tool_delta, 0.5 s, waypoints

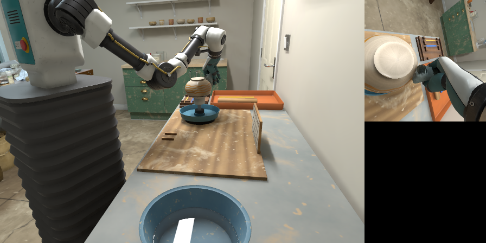R 145 237 1115, 31 95 -7, -45 21 87, 0, tips 15 47 121, 22 59 125, 4 56 125, -13 51 122, -28 54 109. Base. Camera 412, -2 36 93, 100 5 0

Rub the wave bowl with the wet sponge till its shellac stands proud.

R518456558503526518500t504518491i498484494m501492496 B500500500
